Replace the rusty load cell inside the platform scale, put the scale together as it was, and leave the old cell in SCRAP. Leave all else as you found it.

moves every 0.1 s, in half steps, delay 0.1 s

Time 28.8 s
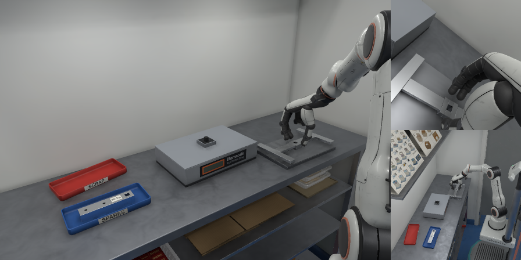C524 R590618499501600500445500584048t521532677i534601678m509601678r486557593l470556584e588516381

R459466490t500493500i499507500m500507500l500499501
R432468486
R409472480500498500500
R397474479t501499500
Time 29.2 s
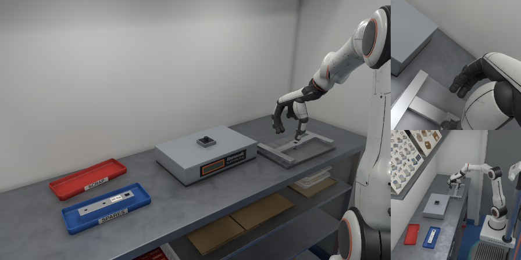C524 R580611497501600500445501584061t521525677i533608678m509608678r486557593l469555585e585514376

R394478479
R391478479
R394478479
R395478480501498501500
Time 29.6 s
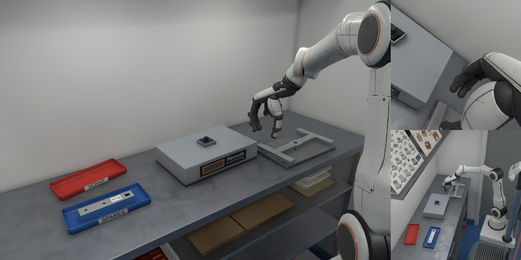C524 R556606492501600500445501583062t521525677i533608678m509608678r486557593l469555585e579512369

R394478479
R394478479500498503500
R394478479
R398478480
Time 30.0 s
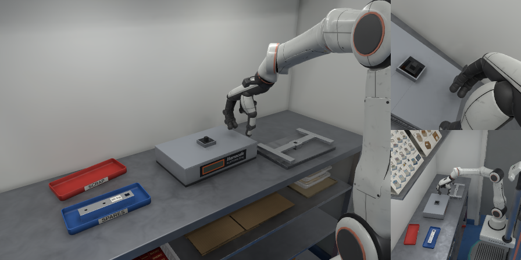C524 R533602488501600500444501583062t521525677i533608678m509608678r486557593l469555585e575511365

R394476479500498503500
R405480482
R426486486
R456490490
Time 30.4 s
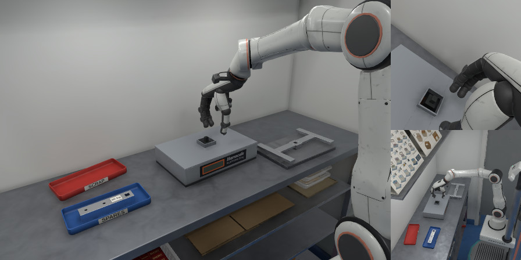C524 R512598484501600500443501582062t522525677i533608678m509608678r486557593l469555585e572511365

hold
R499496499
hold
R503498500500498500500
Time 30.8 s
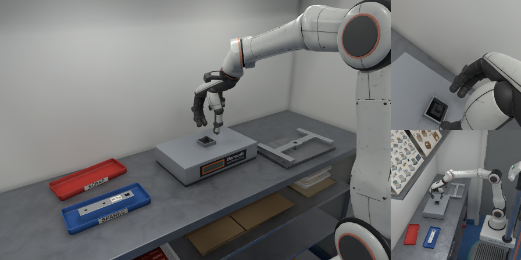C524 R507597483500600500443500582062t521525677i533608678m509608678r486557593l469555585e570512366

hold
hold
R493512490
R484526484
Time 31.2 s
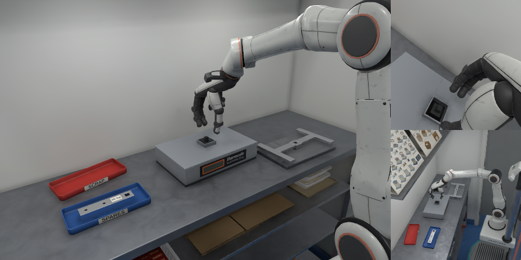C524 R507597483500600500442501582062t521525677i533608678m509608678r486557593l469555585e570512366

R487538487
R497542494
R501542499
R501538499
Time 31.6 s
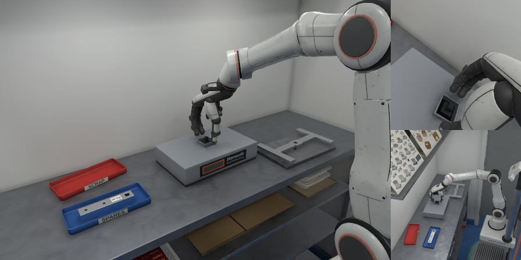C524 R505606481501600499442501582062t521525677i533608678m509608678r486557593l469555585e569512367

R501520499
hold
R503504497t500507500i501494500m500494500
Rt500512500i501488500m499488500
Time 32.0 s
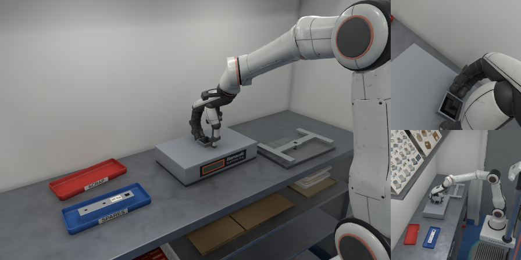C524 R505609482500600500442500582062t521525677i533608678m509608678r486557593l469555585e569512368

Rt500513500i500487500m500487500
Rt500512500i500497500m500498500
Rt500507498i499496498m500496498r500500499l501501499
Rt501516495i498491497m499492496r500500496l501501496
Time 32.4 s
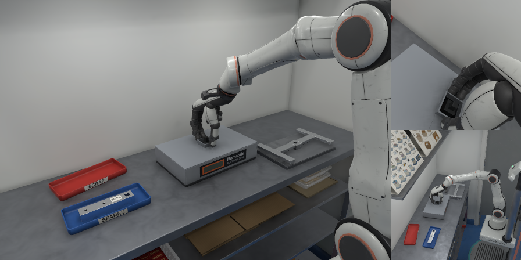C524 R505609482500600500442501582046t521533678i534601679m509601679r486557593l469555585e569512368

Rt502522493i498486496m499487495
Rr500500496l501501496
Rt502524494i499486497m500487496r500500496l501501496
Rr500501496
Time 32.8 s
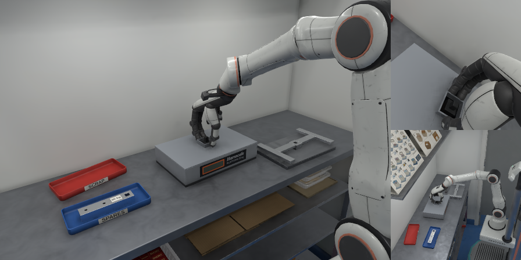C524 R505609482500600500442500582044t521534676i534600678m509600678r486557589l470557580e569512368

Rr500501496l500501497
Rr500501496l500501497
hold
R501498499r500501496l500501497
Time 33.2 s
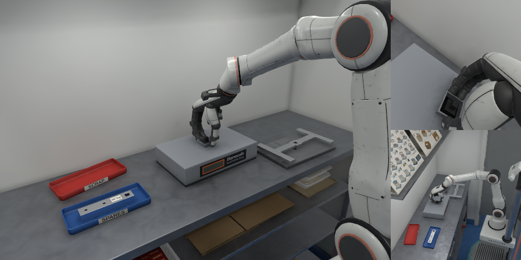C524 R505609482500600500442500582044t521534676i534599678m509599678r486558584l470558575e569512368

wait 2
Rr499502498l500501499
Rt501514497i499492499m499492498r500501499
Rt500502500i500499500m500499500r500500501l500500501
Rt500499500i500501500m500501500r500499501
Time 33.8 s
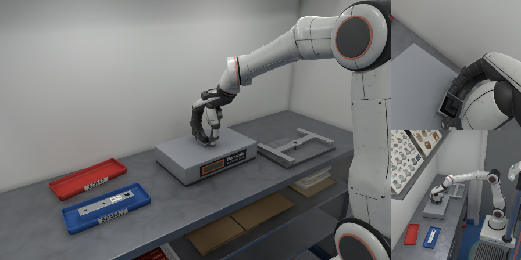C524 R505609482500600500442501582044t521534676i534599678m509599678r486560580l469560572e569512368

Rt500499500i500502500m500501500
Rt500498500i500502500m500502500
Rt500498500i500502500m500502500
Rt500497500i500503500m500503500l501500500
Ri500503500m500503500
hold
Ri500502500
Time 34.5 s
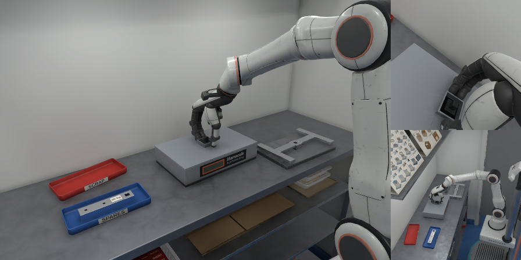C524 R505609482500600500442501582054t521529676i534604678m509604678r486559581l469559573e569512368

hold
Rm500501500
Ri500500499m500501499
hold
Ri500499500m500499500
hold
hold
R503498500i500499500
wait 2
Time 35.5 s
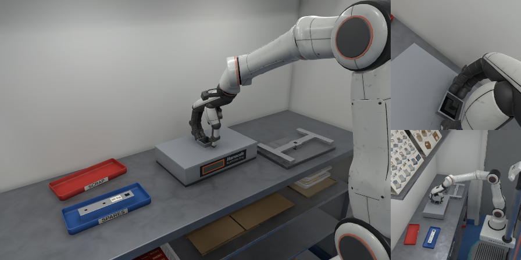C524 R505609482500600500442501582055t521528676i534604678m509604678r486559581l469559573e569512368

Rr500499502l500499502
hold
hold
R503504497
R503510497t500501500m500499500r500499511l501497509
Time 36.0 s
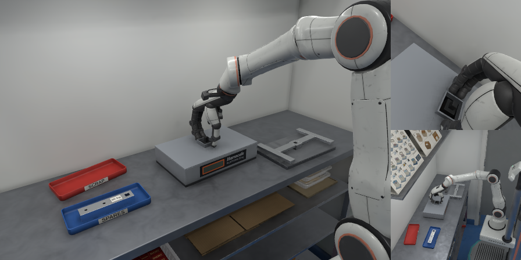C524 R505609482500600500442501582054t521528676i534604678m509604678r486558583l469558575e569512368

R501510496t500506500i500494500m500493500
Rt500511500i500489500m500489500
Ri499489500m500494500
Rt500501500i499500500m500499500
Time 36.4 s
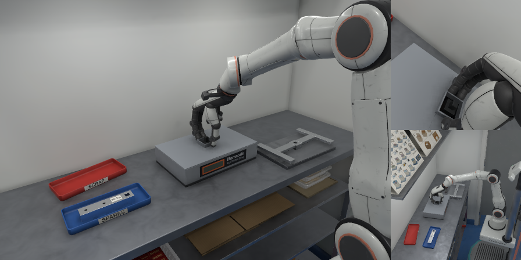C524 R505609482500600500442500582046t521532677i535600678m509600678r486557594l469555584e569512368

Rt501510498i499497499m499496498r500501497l501501498
Rt502519495i498492497m499491496r500500496l501501496
R503512497t502523494i498489497m499488496r500500496
Rt503524494i499487497m500486496r500500496l501501496
Rr500500496l501501497
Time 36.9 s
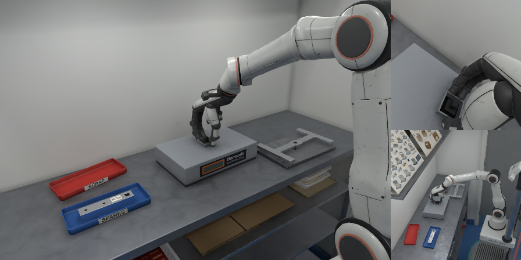C524 R505609482500600500442500582045t521534676i533600678m509600678r486557590l470556581e569512368

Rr500501496l501501497
Rt502523494r500501496l500501497
hold
R503510497r499501496l500501497
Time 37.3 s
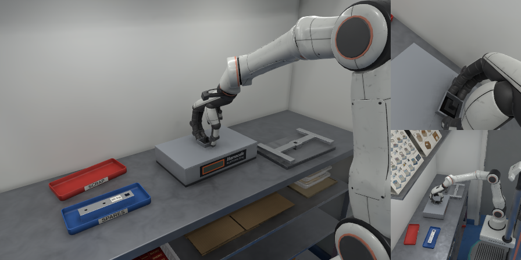C524 R505609482500600500442501582044t521534676i534600678m509599678r486558585l470558577e569512368

R503492497
R501470496r499501497l500501497
R501448496
R503434497r500502498
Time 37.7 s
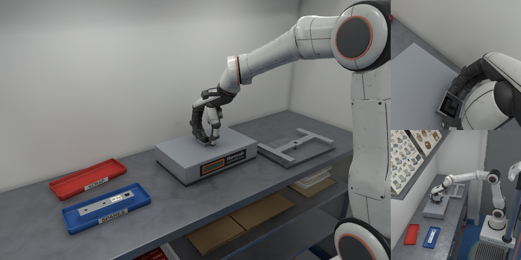C524 R505608482500600499442501582044t521534676i534600678m509600678r486559581l469559573e569512367

R503432500
R501434499
R501438499
R503440500
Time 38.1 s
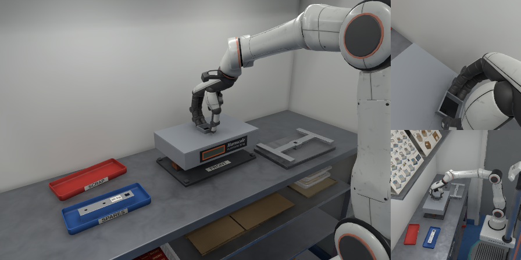C524 R505594481500600500442500582044t521534676i534599678m509599678r486560580l469559572e571511364

R516450516
R533462532
R554482554
R568498568499502501500
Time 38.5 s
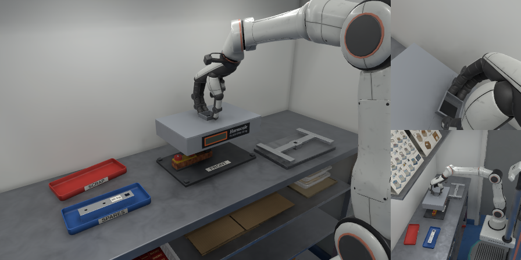C524 R508584485500600500442500582044t521534676i534599678m509599678r486560580l469559572e571511365

R575506575
R576508576
R576508576501502499500
R575508575
